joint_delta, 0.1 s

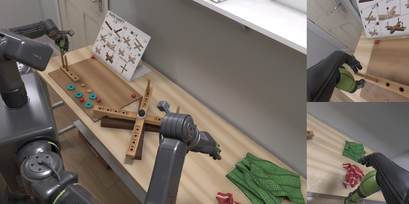R joints 85 66 -50 113 -104 97 -140, 458 -314 367, 0 0 -100, 100 0 0, 96, tips 15 -12 123, 21 106 124, 4 106 125, -13 107 122, -28 104 102. L joints 97 112 -99 94 60 -62 49, 281 709 170, -1 0 -100, -52 -86 0, 25, tips 15 -27 125, 23 -67 125, 6 -67 125, -10 -40 66, -21 -39 60. Torso joints 436. Base. Camera 74 -659 1023, 39 63 -67, 89 -45 9

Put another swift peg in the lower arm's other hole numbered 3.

L500499501503499498503501i500500500r500500499l500500500 B500500500
